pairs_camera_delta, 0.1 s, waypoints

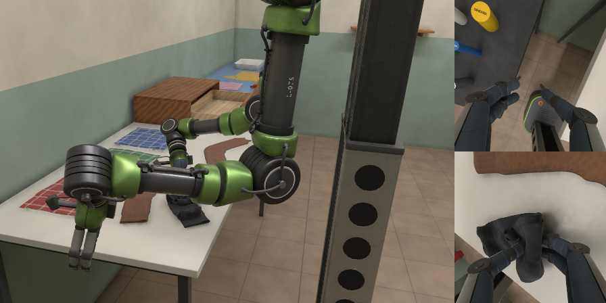R -153 148 1281, 8 100 -2, -26 4 96, 9, tips 0 -13 140, 12 14 142, -12 14 142. L -285 211 778, -24 90 35, -3 -37 93, 34, tips 0 26 145, 12 -25 147, -12 -25 147. Base. Camera 642, 3 -93 -37

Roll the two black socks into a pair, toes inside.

R: position x=+1 y=+1 z=-2 rotation rx=-1.5 ry=+0.1 rz=-0.4 grip=-9 thumb thumb_x=+0 thumb_y=+16 thumb_z=-6 index index_x=+0 index_y=-15 index_z=-5 middle middle_x=+0 middle_y=-14 middle_z=-5 | L: position x=+0 y=+0 z=+0 rotation rx=+0.1 ry=+0.0 rz=+0.2 grip=+1 thumb thumb_x=+0 thumb_y=+0 thumb_z=+0 index index_x=+0 index_y=+0 index_z=+0 middle middle_x=+0 middle_y=+0 middle_z=+0 | base forward=+0 left=+0 turn_left=+0.0
